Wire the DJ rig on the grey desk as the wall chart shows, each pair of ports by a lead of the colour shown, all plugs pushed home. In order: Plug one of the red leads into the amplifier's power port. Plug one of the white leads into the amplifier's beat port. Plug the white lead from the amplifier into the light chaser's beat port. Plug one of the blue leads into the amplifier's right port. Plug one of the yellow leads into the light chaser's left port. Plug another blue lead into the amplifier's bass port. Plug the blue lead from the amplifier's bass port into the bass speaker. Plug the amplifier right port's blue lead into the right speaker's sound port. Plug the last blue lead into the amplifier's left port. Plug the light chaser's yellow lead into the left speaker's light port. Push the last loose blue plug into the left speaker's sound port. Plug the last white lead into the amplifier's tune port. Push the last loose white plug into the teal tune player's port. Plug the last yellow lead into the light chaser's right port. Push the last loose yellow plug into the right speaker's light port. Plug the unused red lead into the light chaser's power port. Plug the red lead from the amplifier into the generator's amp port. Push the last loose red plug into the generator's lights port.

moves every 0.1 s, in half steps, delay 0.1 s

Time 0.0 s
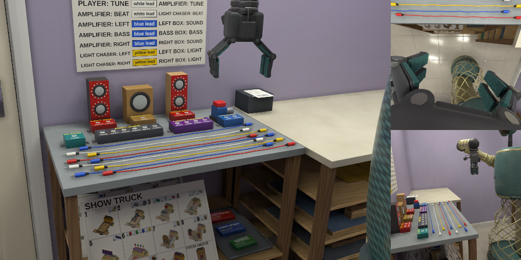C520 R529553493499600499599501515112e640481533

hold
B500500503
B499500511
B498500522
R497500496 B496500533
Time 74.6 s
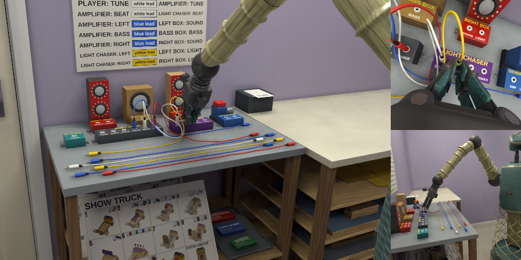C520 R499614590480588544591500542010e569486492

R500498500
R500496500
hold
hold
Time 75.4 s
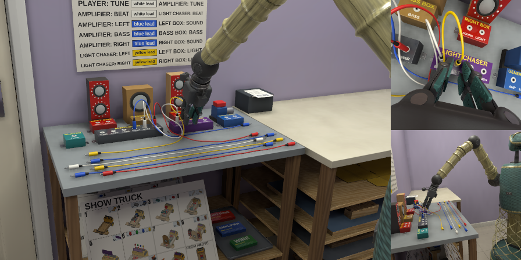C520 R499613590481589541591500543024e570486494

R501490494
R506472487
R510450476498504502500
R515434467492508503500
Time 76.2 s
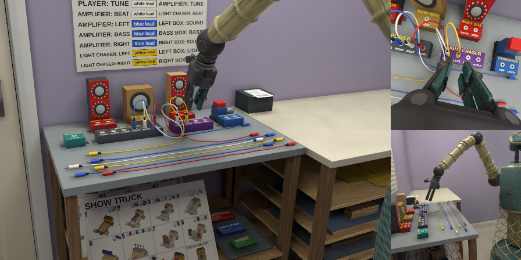C520 R502596582480592534594508533024e582475489

R481448461471522511500e537486516
R466462457469522511500e518496513
R454474457469520511500
R448486458471522511500
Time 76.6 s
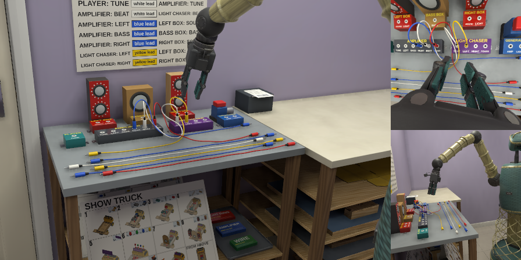C520 R498584573477596517597521515034e590472492

R448494456471522511500
R448498456469520511500
R448500458469520511500
R448500456471522511500
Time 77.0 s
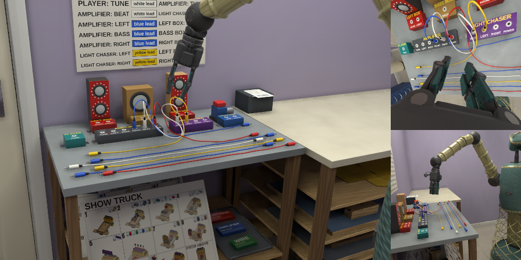C520 R487582564471596501596529494034e588474495

R447500454472522513500
R448498456472522513500
R450500460470520513500
R450502460469520511500
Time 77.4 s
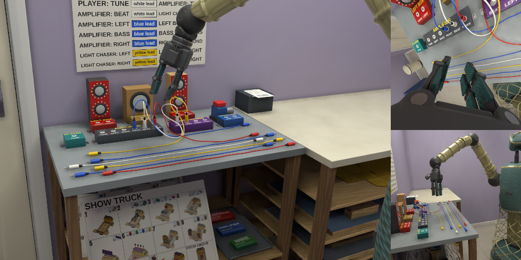C520 R476582554463592486590532471034e586477499

R450502460471522511500
R450500458472522513500
R452500460472522513500
R455502463472522513500
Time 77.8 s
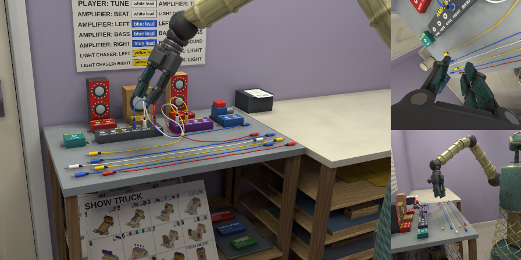C520 R465582545452584474581531451034e585481504

R453508461472520513500
R455514461471520511500
R460524466471522511500
R464536470470522513500
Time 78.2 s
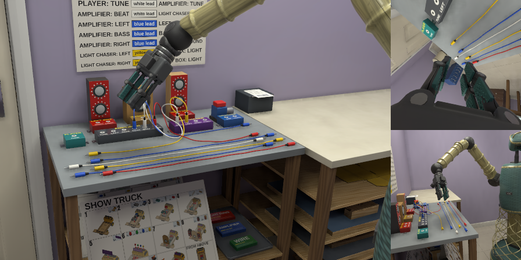C520 R455583537442574466570524433034e584485509

R469548475470522513500
R472554480471522511500
R474556480471522511500
R476558478472520513500
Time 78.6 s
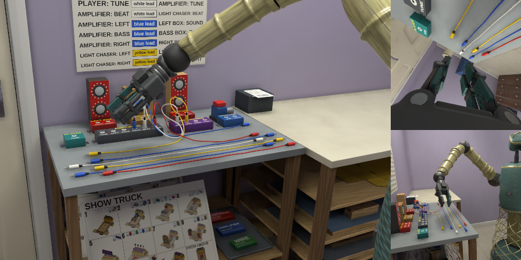C520 R448592531430561462556513418034e585494520

R479558481475518510500
R481556483483514507500
R483548483491508506500
R487538486496504503500
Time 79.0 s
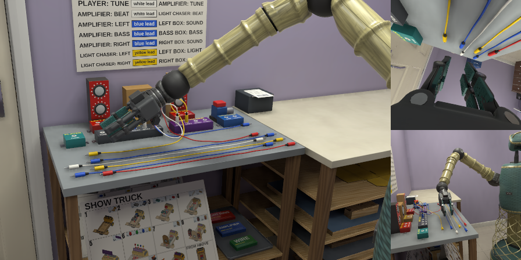C520 R443604527422549462544501410034e586508535

R493526493
hold
R499502496
hold
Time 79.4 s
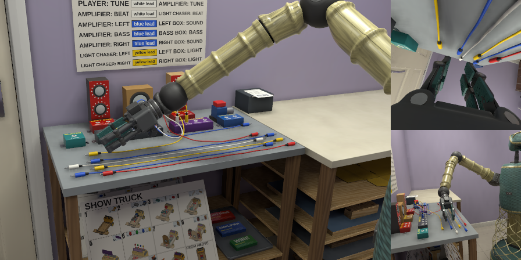C520 R441610525420548463542499409034e585514538

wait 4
R500500500
hold
hold
hold
R487512494498500500486
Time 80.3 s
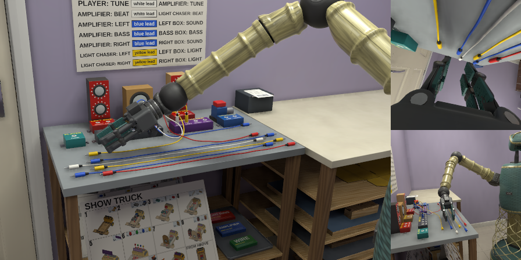C520 R441610525420548463542500409034e585515538

R476524490
R474530490
R478524492
R489516496500500502500
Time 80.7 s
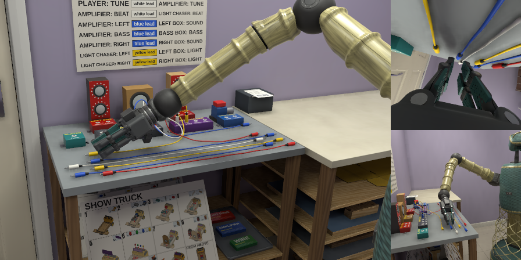C520 R436615524420547462542499409020e581519538

R497514496
R500512498
R500510498
R500508498
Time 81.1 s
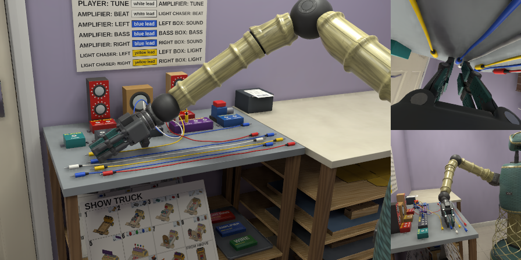C520 R435618523420547462542499409020e580522539

R500506498
hold
R500506498500500500481
hold
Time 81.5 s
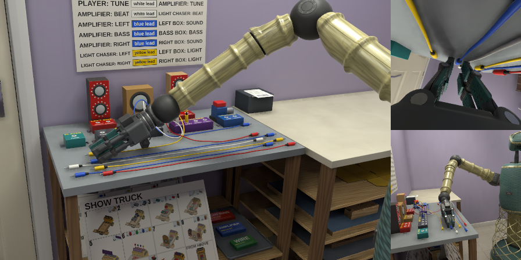C520 R435618523420546462542499409019e580523540

hold
R498506502
R499506504
hold
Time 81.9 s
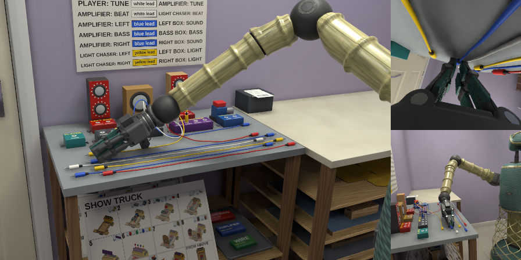C520 R435619523420546462542499409011e580523540

hold
hold
hold
hold
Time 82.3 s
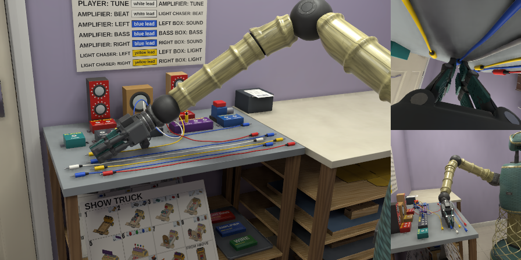C520 R435619523420546462542499409011e580523540

hold
hold
R500502502
R505488505504500499500
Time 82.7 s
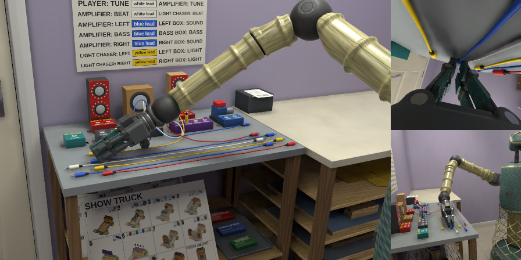C520 R435619523420546462542499409011e580523540

R509470507506498497500
R509450505511490494500
R507442505521484492500
R506446509527480489500
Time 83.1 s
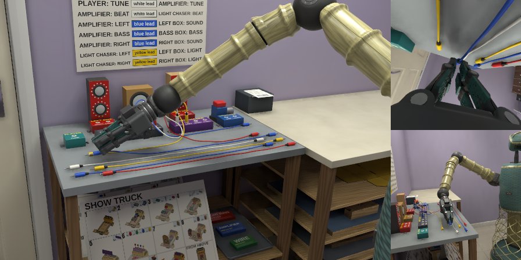C520 R437611524423550461547503412011e580516536

R504450513528478487500
R505452517530478487500
R505454517531480489500
R502454514529478489500
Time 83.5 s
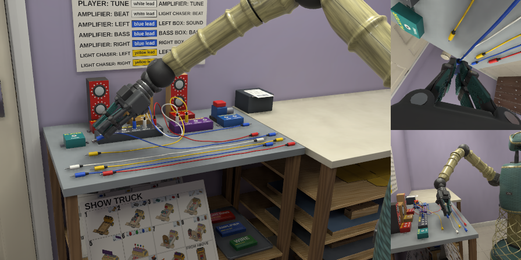C520 R439601528434564462561517422011e574501519

R500456514529478489500
R501456516529478489500
R503456516530478487500
R505456515530478487500
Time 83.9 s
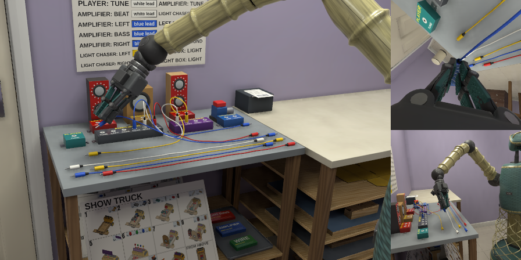C520 R439591531445577467574527438011e569494506

R504460513529478489500
R505464517529478489500
R506466523529478489500
R509476527529478489500
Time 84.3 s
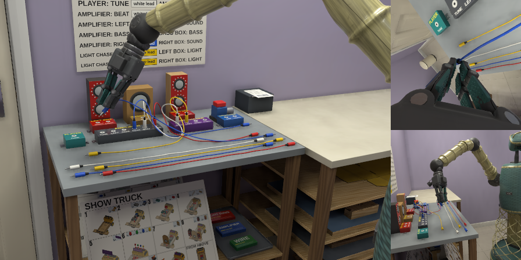C520 R440583535456587476585531458011e565491495

R512486532529480489500
R512494534529480489500
R514498536529478489500
R514500534529478489500
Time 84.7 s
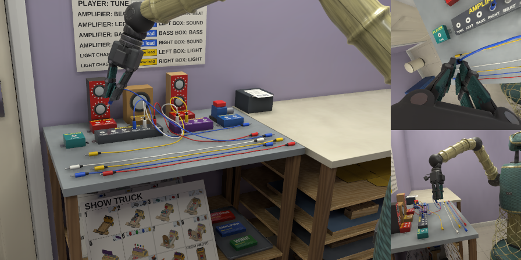C520 R443580543466594489593531479011e562491490

R514500534531478489500
R514500534531478489500
R514502536529480489500
R515506538529480489500
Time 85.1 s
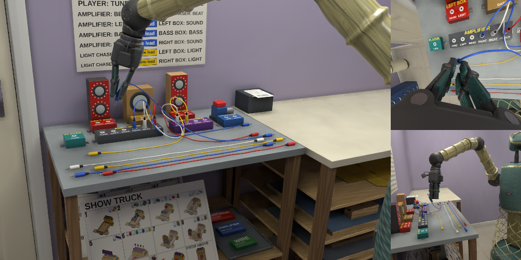C520 R446580551474596505597526502011e559491486

R514510536529478489500
R509518531529478489500
R504528526529480489500
R500536522531480489500
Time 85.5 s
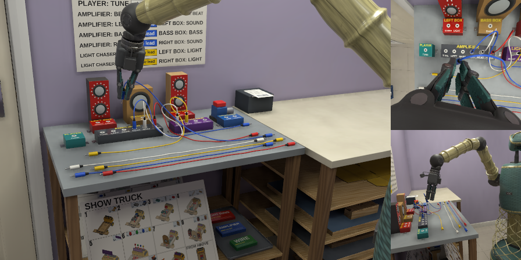C520 R449584558480596521596516522011e556492482

R497542519531478489500
R495546517527480489500
R495548519523482492500
R495544519515488495500
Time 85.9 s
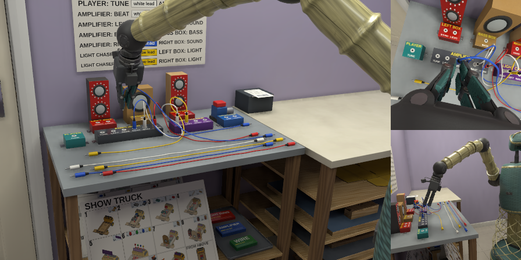C520 R448593563482591538592502539011e550496476

R497536517508496499500
R497520509
hold
R500500498
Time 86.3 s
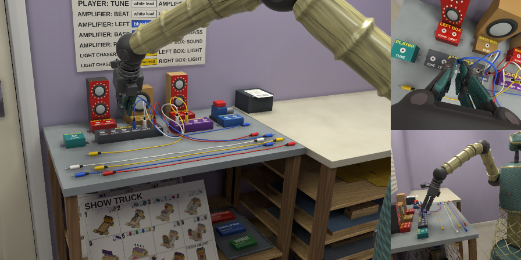C520 R447599566482589542591498542011e547500475

hold
hold
hold
hold
R502516502
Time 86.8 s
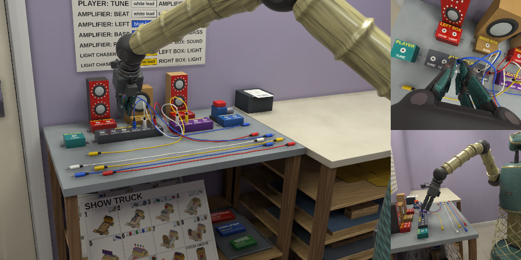C520 R447599566482589542591498542011e547501475

R503532504502500498500
R503540506
R502534502
R502524500
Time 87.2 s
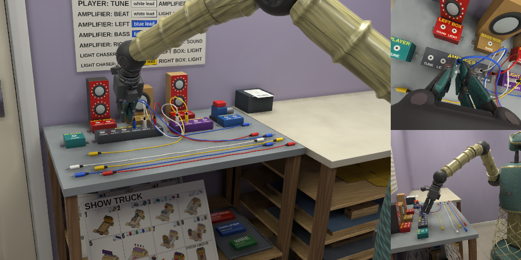C520 R448605567483589543591497542011e545503475

R500520498500498500500
R498516500
R500510500
R500506500
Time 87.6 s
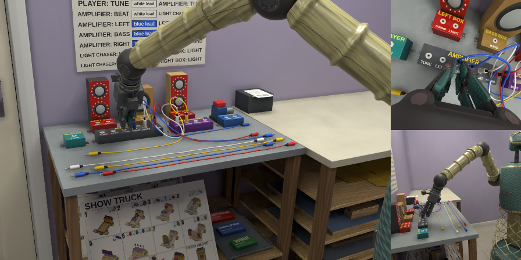C520 R448610567483589542590497543011e543505476

R500508498
R500506500
hold
R500504500
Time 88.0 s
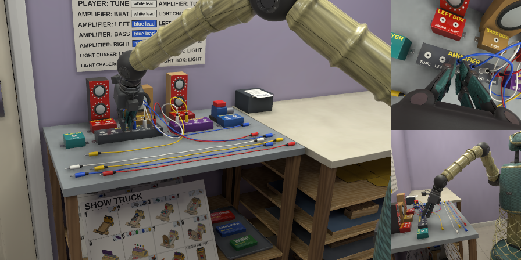C520 R448611567483589543590497542011e543506476

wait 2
R500512500
R500520500
R500526500
R500526498
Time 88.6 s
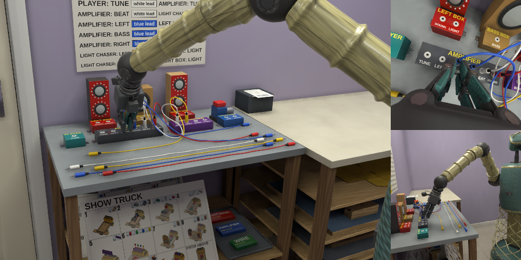C520 R448612567482588543590497543011e543506475

R500526500
R498520500
R500508500
R500500500
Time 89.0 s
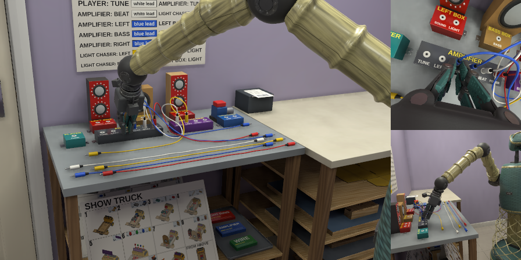C520 R448613566482588544591497542011e542507475

R500498500
hold
hold
R500498500500500500513
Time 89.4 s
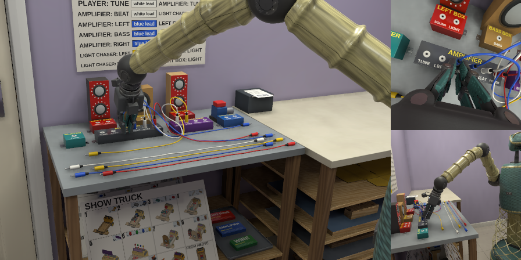C520 R448613566483589543590497543011e542507476

hold
hold
hold
R503490495
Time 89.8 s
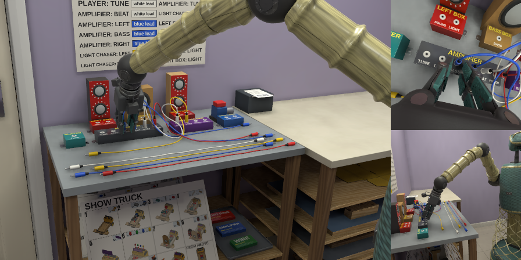C520 R448613567483589542590497543024e542507476

R506472487
R510448476500498498500
R515430467497496492500
R518420464493492485500
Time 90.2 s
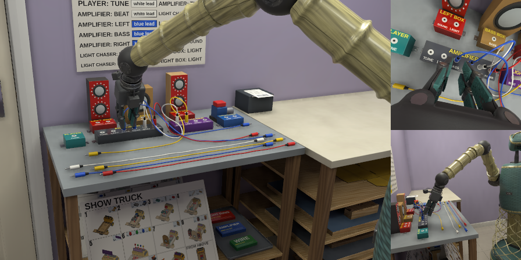C520 R449605563483589542590496544024e545502473

R520418464490484477500
R532426474489480471510
R549440488487480470500
R565458501487480470500
